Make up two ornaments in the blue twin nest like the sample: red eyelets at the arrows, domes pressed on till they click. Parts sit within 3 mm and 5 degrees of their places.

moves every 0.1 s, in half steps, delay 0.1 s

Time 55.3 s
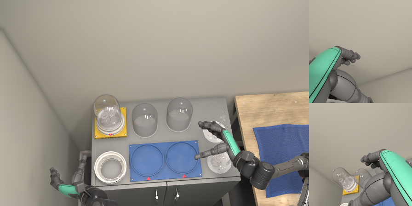C563 R540744341410541514517505598096t515488623i521606624m504606625r487607622l472604602e645772328 L432754321478536591590471534096t515512623i521394624m504394625r487393622l472396602e434766218

hold
R501494498 L501494498
R501482496e502482494 L501480496e503476492
R502464494502500501500e506464487 L501464496502500501500e505450485
R502450494e508450482 L502450494e509426480
R501446496e506446483 L502446494e512412477
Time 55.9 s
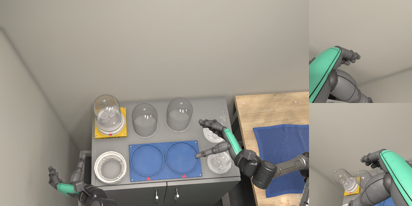C563 R540737340410541514517504598096t515488623i521606624m504606625r487607622l472604602e646765326 L432747321478535591590471533096t515512623i521394624m504394625r487393622l472396602e436756215

R501444498e503446484 L501444498e514406477
R500450500e504450487 L499450502e515410480
R499460502e504458487 L501460503e512424483
R501464504e504460487 L500464500e511428485
R499458502e504456487 L500458500e513424486
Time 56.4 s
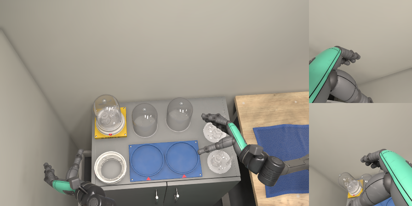C563 R540724340410541514517504598096t515488623i521606624m504606625r487607622l472604602e647753322 L432734320478535591590471533096t515512623i521394624m504394625r487393622l472396602e439734210

R500458500e504456487 L500460500e513426487
R500458500e504458489 L500460500e514426490
R499460502e504458489 L499460502e514426490
R499462504e504460489 L499462502498500499500e513426492
R501470504e506462487 L499470502e511430493
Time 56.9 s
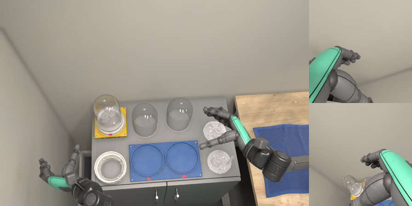C563 R540713340410541514517504598096t515488623i521606624m504606625r487607622l472604602e648741319 L432723321478536591590471533096t515512623i521394624m504394625r487393622l472396602e443714207

R499482502498500499500e505474491 L499482502e510446495
hold
R499502502
L499498502
L499496502
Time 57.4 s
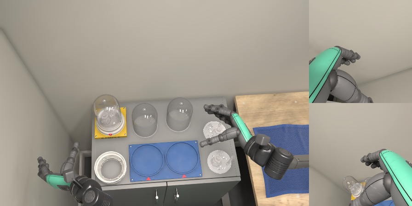C563 R540712341410541513517505598096t515488623i521606624m504606625r487607622l472604602e648738318 L432722321478536591590471534096t515512623i521394624m504394625r487393622l472396602e444708206

hold
B500500499
B502500496
B504500493
B504500493
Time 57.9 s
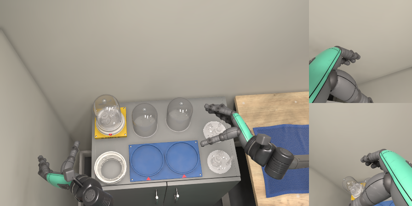C563 R541711341410541514518505598096t515488623i521606624m504606625r487607622l472604602e649738318 L432721322478536591590471533096t515512623i521394624m504394625r487393622l472396602e444707207

hold
hold
R502496494
hold
hold
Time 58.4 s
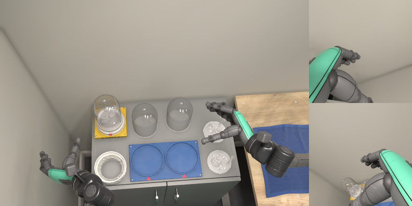C563 R541711342410541515519505598096t515488623i521606624m504606625r487607622l472604602e649738318 L433721324479536591590471532096t515512623i521394624m504394625r487393622l472396602e443707209

hold
hold
hold
hold
hold
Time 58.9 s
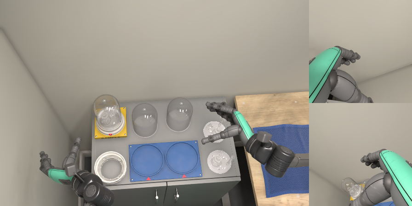C563 R541711342410541515519505598096t515488623i521606624m504606625r487607622l472604602e649738318 L433721325479536591590471532096t515512623i521394624m504394625r487393622l472396602e443707209

hold
hold
hold
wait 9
Le492518506
Le479544514
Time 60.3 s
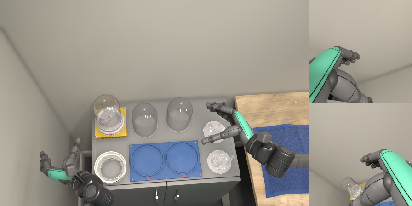C563 R541711342410541515519505598096t515488623i521606624m504606625r487607622l472604602e649738318 L433721325479536591590471532096t515512623i521394624m504394625r487393622l472396602e443709210

L500500500e475556519
Le479550519
Le484546518
L500498500e487538515
Le490532512
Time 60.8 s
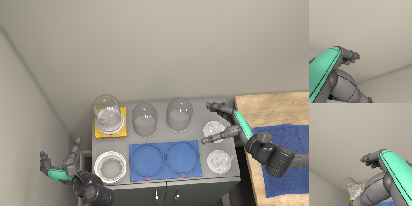C563 R541711342410541515519505598096t515488623i521606624m504606625r487607622l472604602e649738318 L433721325479536591590471532096t515512623i521394624m504394625r487393622l472396602e438719214

hold
Le495520509
hold
Le495520509
hold
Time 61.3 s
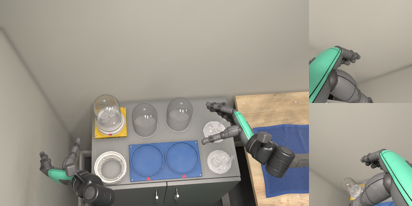C563 R541711342410541515519505598096t515488623i521606624m504606625r487607622l472604602e649738318 L433721325479536591590471532096t515512623i521394624m504394625r487393622l472396602e436726217

Le496514505
hold
Le496514505
hold
L500500500e496512507
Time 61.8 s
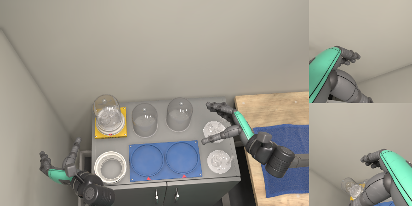C563 R541711342410541515519505598096t515488623i521606624m504606625r487607622l472604602e649738318 L433722324479536591590471532096t515512623i521394624m504394625r487393622l472396602e436729218

L500496500e496510505
Le496512505
hold
hold
hold
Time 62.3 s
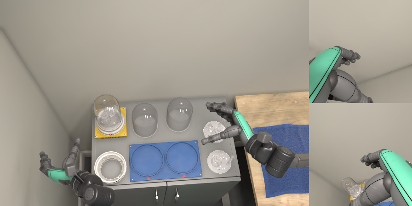C563 R541711342410541515519505598096t515488623i521606624m504606625r487607622l472604602e649738318 L433721325479536591590471532096t515512623i521394624m504394625r487393622l472396602e435731219

hold
hold
Re487520506
Re466544514
Re446560518
R497502501e440564517
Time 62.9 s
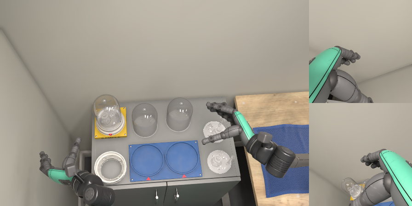C563 R541711342410541515519505598096t515488623i521606624m504606625r487607622l472604602e643746321 L433721324479536591590471532096t515512623i521394624m504394625r487393622l472396602e435731219

Re433564512
Re428562508
Re424560503
R500502500e427552498
Re455530496
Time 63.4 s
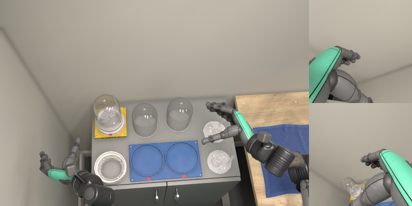C563 R541711342410541515519505598096t515488623i521606624m504606625r487607622l472604602e629759322 L433721325479536591590471532096t515512623i521394624m504394625r487393622l472396602e435731219

hold
hold
hold
hold
Li501500500r500505501
Lm501500500r500528499l501515506
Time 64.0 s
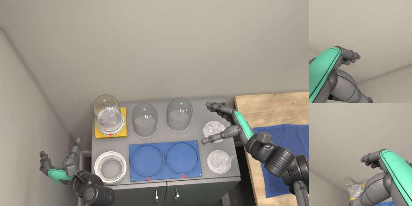C563 R541711342410541515519505598096t515488623i521606624m504606625r487607622l472604602e623762322 L433721325479536591590471532096t515512623i521394624m504394625r487393622l472396602e436731219

Li502500500m502500500r501559478l505546502
Lr502557452l507562477
Lr503531449l505545453
Lr501507469l502516461
Ll500500480
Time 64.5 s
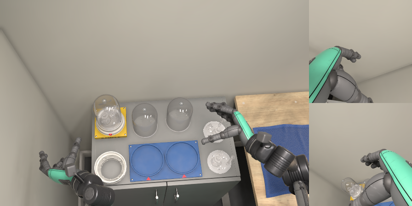C563 R541711342410541515519505598096t515488623i521606624m504606625r487607622l472604602e623762322 L433721325479536591590471532096t515512623i523395624m506394625r490460572l478463571e435731219

Ll500499495
Ll501499497
Ri501500500r500495501 Ll501500498
Rm501500500r500472499l501485506 Ll501500499
Ri502500500m502500500r501440477l505454502
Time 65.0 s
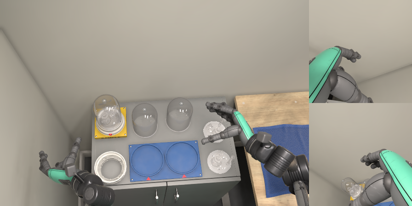C563 R541711342410541515519505598096t515488623i522605624m504606625r487596623l472600604e623762322 L433721325479536591590471532096t515512623i523394624m506394625r490460567l479461560e435731219

Rr502443452l507438477
Rr506470449l506455454
Rr502494471l504484459
Rr500500489
Rl501500495
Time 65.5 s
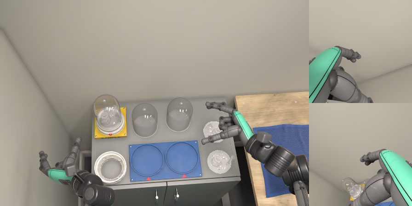C563 R541711342410541515519505598096t515488623i523606624m506606625r491540568l478538562e623762322 L433721325479536591590471532096t515512623i523394624m506394625r490460567l479461560e435731219

R494500500502496501500t500504501i500493501m500496500l501501498 L498502499504500495500t500496501i500507501m500504500
R475502505507486504500t500510501i500487501m500490500 L492512499510500482500t500490501i500513501m500510500
R455506509516476509500t500511501i500486500m500488500 L486522498518498464500t500489501i500514500m500512500
R439510514526466517500t500513500i501489500m500488500 L480532496526496445500t500487500i501511500m500512500
R432510516533464523500t500512500i501488500m500488500e496568467 L478536495532494433500t500488500i501512500m500512500
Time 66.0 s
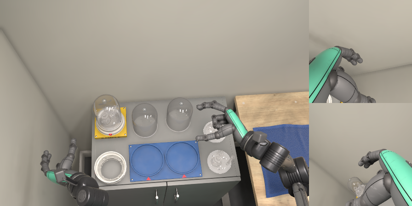C563 R533712344406535505503495600076t515501624i523589625m506593625r490540566l479539560e623769319 L431725324485529595580447528075t515499624i523411625m506407625r490460567l479461560e436733214

R438512516538468527500t500512500i500487500m500488500e495570463 L483534495533492429500t500488500i500513500m500512500
R451512514540474532500t500513500i500488500m500488500e501566458 L489528496534492427500t500487500i500512500m500512500e507534464
R466516514540482534500t500511500i500495500m500488500e506564456 L492522498534492427500t500489500i500505500m501512500e508536469
R480516517538490537500t500509500i500495500m500495500 L494516498537490424500t500491500i500505500m501505500
R494518519532496544500t500502500i500497500m500495500 L494518498533488424500t500498500i500503500m500505500
